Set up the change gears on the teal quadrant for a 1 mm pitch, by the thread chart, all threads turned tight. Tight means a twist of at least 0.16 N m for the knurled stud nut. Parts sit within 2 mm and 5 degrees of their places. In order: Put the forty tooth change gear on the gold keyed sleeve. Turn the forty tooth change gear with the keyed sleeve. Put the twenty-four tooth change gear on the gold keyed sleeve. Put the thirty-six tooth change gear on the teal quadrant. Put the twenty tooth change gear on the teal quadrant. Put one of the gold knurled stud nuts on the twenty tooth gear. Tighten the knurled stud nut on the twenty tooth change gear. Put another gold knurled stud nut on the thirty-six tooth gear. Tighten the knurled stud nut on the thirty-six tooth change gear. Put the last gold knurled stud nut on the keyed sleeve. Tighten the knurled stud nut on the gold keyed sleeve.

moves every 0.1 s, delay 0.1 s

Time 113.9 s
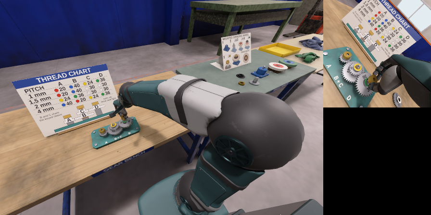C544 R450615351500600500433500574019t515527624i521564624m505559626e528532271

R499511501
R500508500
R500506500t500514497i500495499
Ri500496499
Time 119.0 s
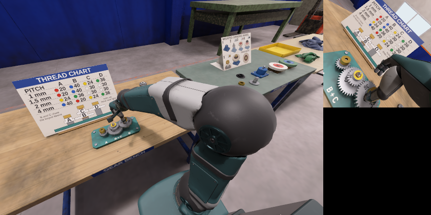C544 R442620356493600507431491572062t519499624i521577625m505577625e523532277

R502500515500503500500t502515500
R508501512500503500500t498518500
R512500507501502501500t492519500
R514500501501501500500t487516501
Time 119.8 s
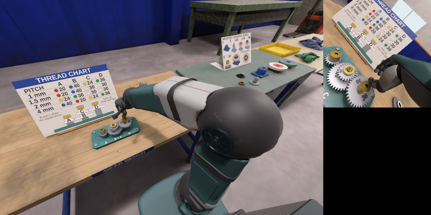C544 R448619358493599508435490576023t522538620i521577625m505577625e526532274

R492502485500495499500t483474503
R490502489t487468504
R490502494499497500500t492464504
R491502500t499461504
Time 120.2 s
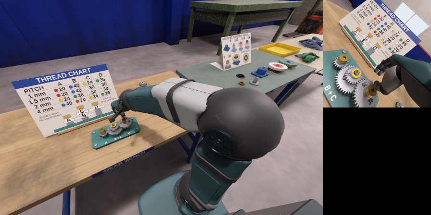C544 R443619354493599508431489572027t502535620i521577625m505577625e525532274

R493502505499500500500t504461502
R495503507t507463501
R496505507t510467500
R500505510499502500500t510472499
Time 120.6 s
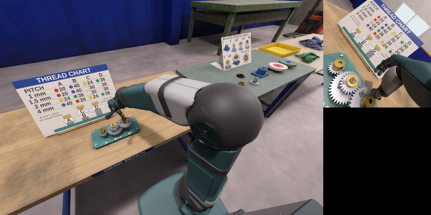C544 R440619358493599508431490571046t503516623i521577625m505577625e522533277

R504506513500503500500t513477499
R505506509t513482498
Rt509488498
R503505499500501501500t507493499
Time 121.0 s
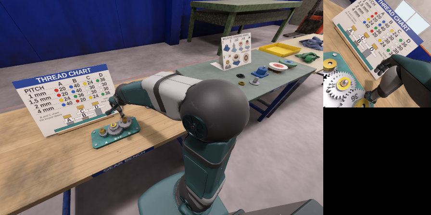C544 R440619363494600507432490573057t515504624i521577625m505577625e520533281

Rt506497499
Rt505500499
Rt502502499
Rt501502499
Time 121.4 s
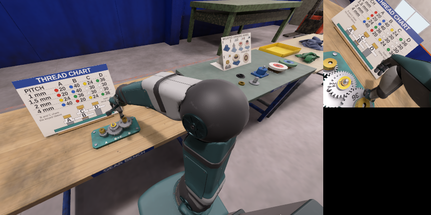C544 R440620362494600507433491574053t520508623i521577625m505577625e520533281

Rt499503499
Rt498503500
Rt497504501
Rt496505502
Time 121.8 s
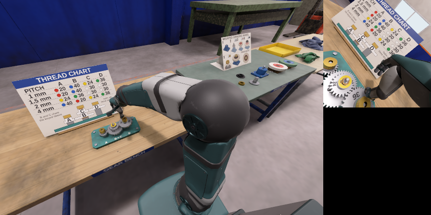C544 R440620362493599507433490574050t518512623i521577625m505577625e520533281

R508500500500501500500
R520501500500503500500t498503501
R523500497500504500500
R516501490500501500500
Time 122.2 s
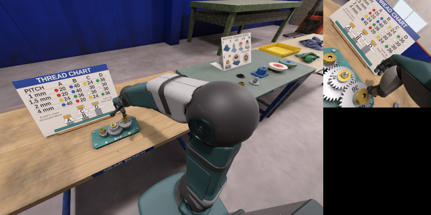C544 R445620362493599508435490576043t515519624i521577625m505577625e522533279

R509501485
R505501485500499500500
R501500486500498500500t505495501
R495500487500497499500t507495501
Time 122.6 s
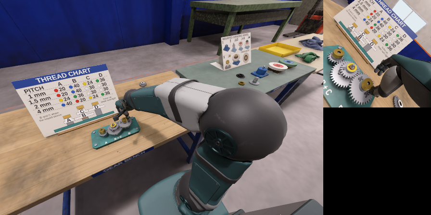C544 R449620356493599508434489575045t509517624i521577625m505577625e527532273

R490500490499497499500t509497501
R487500495499497500500t509501500
R486500501t508504500
R487500507t505507500
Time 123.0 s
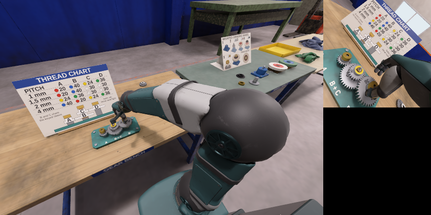C544 R445620353494600507431491572052t518509625i521577625m505577625e525532274

R488500511t502509500
R489500512t498510499
R494500515501501500500t496510499
R502500519500503500500t494506499
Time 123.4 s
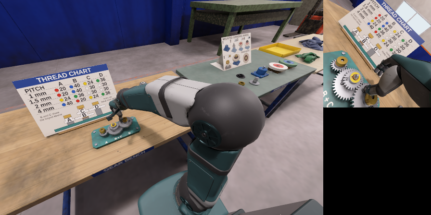C544 R441621358494600507432490572043t522519624i521577625m505577625e522533279

R510500516500504500500t493502500
R518500507501504501500t495498500
R518499497501503501500t498497500
R513500489500501500500t500497500
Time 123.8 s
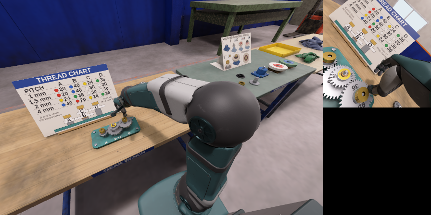C544 R447620362493599508436489576042t515520624i521577625m505577625e523533277

R507501486500499499500t500497501
R505500485500498499500t502495501
R502500485500498500500t504490502
R497501485499497500500t507484502
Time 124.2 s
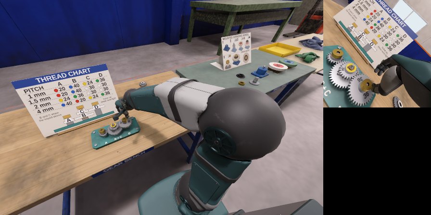C545 R448620356493599508434489574032t507530622i521577625m505577625e526532273

R495501483499497499500t510480503
R496501480499497500500t513477503
R498501481499498500500t520474504
Rt527472505
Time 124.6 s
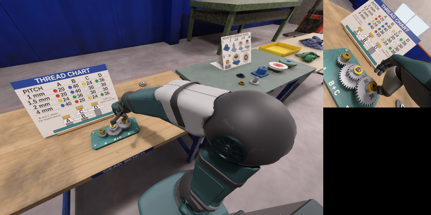C545 R445619350493599508430489570036t494526620i521577625m505577625e528532271

Rt530476504
R500506502t516493501
Rt499508500
R501498500t493512500
